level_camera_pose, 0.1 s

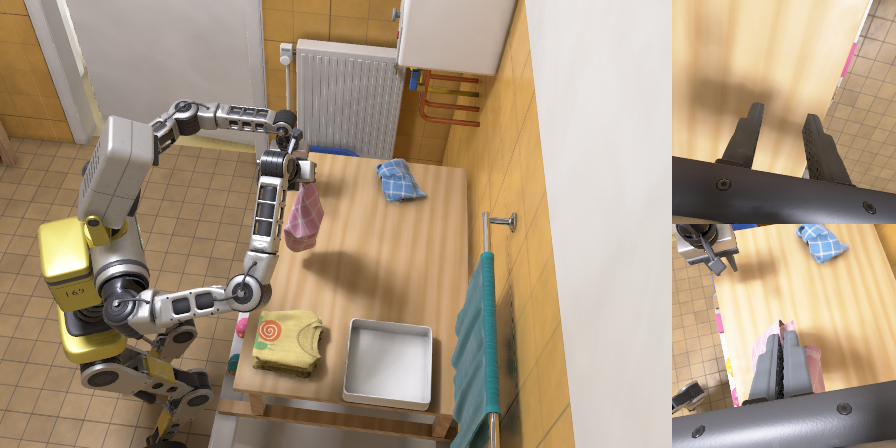R -32 1259 1155, 27 79 55, 96 -21 -17, 3. L -70 1547 1433, 11 99 -1, -99 11 11, 36. Base. Camera 2484, 3 78 62, 100 -4 0
R492815539527579555596479483003 L483887608511599499401511511036 B500500500

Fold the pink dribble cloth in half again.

R492815539527579555596479483002
